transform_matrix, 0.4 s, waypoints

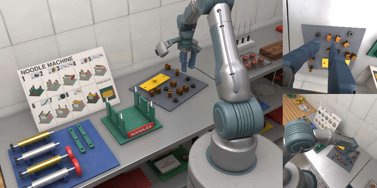R 522 -329 146, 0 0 -100, 21 98 0, 28. Base. Camera -326 705 928, 62 -54 -57, -68 -73 -5
matrix: -0.977 0.211 0.002 0.522 0.211 0.977 -0.002 -0.329 -0.002 -0.002 -1.000 0.146; gripper: 0.028
base: 0.000 0.000 0.000

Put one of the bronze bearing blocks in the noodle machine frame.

matrix: -0.981 0.194 0.002 0.519 0.194 0.981 -0.005 -0.327 -0.003 -0.005 -1.000 0.031
